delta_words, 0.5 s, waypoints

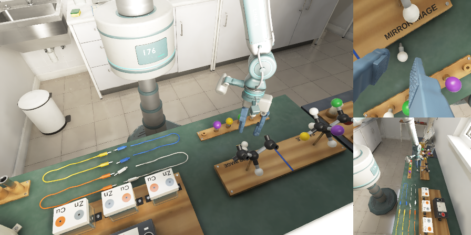R 224 579 472, -6 98 -19, -89 3 46, 36. Base. Camera 683, -3 73 68, 100 4 0

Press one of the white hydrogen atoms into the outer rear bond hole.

R right 7 down 49 near 1 ccw 28 tipleft 7
